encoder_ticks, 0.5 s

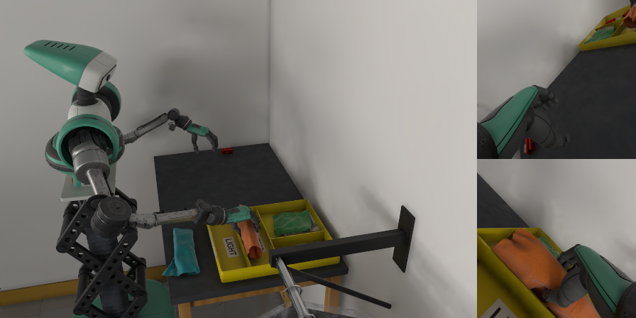R joints 25 69 -51 103 -8 -19 73, 542 -307 73, 48 2 -88, 85 25 47, 33, tips 19 12 124, 21 64 125, 4 57 127, -13 55 123, -28 56 109. L joints -3 26 11 120 45 -68 -17, 462 271 122, 21 -9 -97, -90 37 -23, 66, tips 15 -6 124, 21 -88 125, 4 -88 125, -12 -88 122, -27 -90 109. Torso joints 345. Base. Camera 246 -1619 1069, 17 87 -47, 98 -20 -3
2337,2832,1465,3221,1957,1827,2880,33,19,12,124,21,64,125,4,57,127,-13,55,123,-28,56,109,2011,2344,2169,3414,2556,1280,1852,66,15,-6,124,21,-88,125,4,-88,125,-12,-88,122,-27,-90,109,345,0,0,2048

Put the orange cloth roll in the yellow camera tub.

2270,2899,1488,3303,1946,1800,2925,19,16,36,121,21,55,123,5,47,123,-12,50,121,-27,55,109,2010,2344,2169,3415,2556,1280,1851,67,15,-6,124,21,-87,125,4,-88,125,-12,-88,122,-27,-90,109,345,0,0,2048
